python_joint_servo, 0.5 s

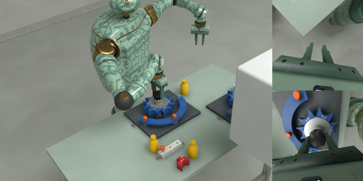R joints 71 43 -74 137 121 -127 -114, 313 -146 113, 0 1 -100, -94 34 0, 49. L joints 118 91 -113 127 124 -107 -6, 336 404 150, 0 -1 -100, -97 -24 0, 30. Torso joints 351. Base. Camera 1030 -1441 1244, -44 67 -59, 86 50 -8
right.servo_j([1.244, 0.743, -1.292, 2.400, 2.117, -2.217, -1.990])
right.gripper.move(0.049)
left.servo_j([2.065, 1.581, -1.977, 2.214, 2.163, -1.876, -0.097])
left.gripper.move(0.030)
torso.move(0.351)
base.move(0.000, 0.000, 0.000)

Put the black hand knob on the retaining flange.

right.servo_j([1.207, 0.752, -1.286, 2.406, 2.070, -2.209, -2.009])
right.gripper.move(0.040)
